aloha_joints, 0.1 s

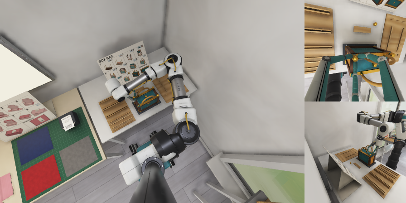R joints 91 30 -102 122 84 -98 -151, 461 -106 151, 0 -31 -95, -45 -85 28, 19, tips 0 -16 200, 14 8 200, -13 8 200. Torso joints 419. Base. Camera 34 -34 1112, 31 -18 -93, -50 -87 0
[1.586, 0.519, -1.782, 2.121, 1.474, -1.711, -2.638, 0.11, 0.000, -0.016, 0.200, 0.014, 0.008, 0.200, -0.013, 0.008, 0.200, 0.419, 0.000, 0.000, 0.000]

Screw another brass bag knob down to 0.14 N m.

[1.584, 0.521, -1.780, 2.122, 1.473, -1.712, -2.589, 0.02, 0.000, -0.012, 0.199, 0.009, 0.005, 0.198, -0.009, 0.005, 0.198, 0.419, 0.000, 0.000, 0.000]
